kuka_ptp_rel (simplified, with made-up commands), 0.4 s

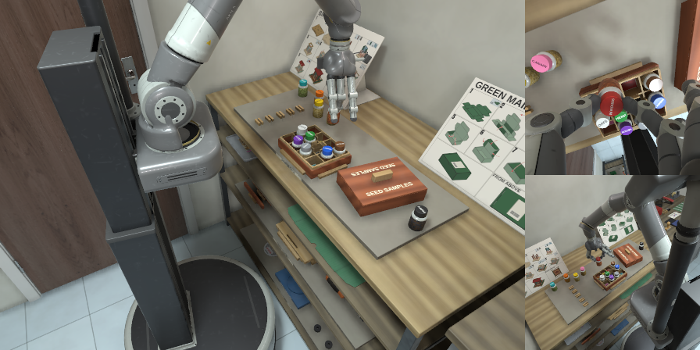R joints -4 32 20 101 -37 62 117, 576 159 1025, -2 -10 -99, -17 -98 10, 26, tips 0 -27 175, 30 100 174, 0 22 177, -30 103 173. Torso joints 836. Base. Camera 81 -791 1633, 19 73 -65, 96 -27 -3

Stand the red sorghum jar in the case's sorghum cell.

PTP_REL {A1 2.29, A2 -3.67, A3 -3.88, A4 6.62, A5 4.92, A6 -3.59, A7 14.18}
GRIP(10.9)
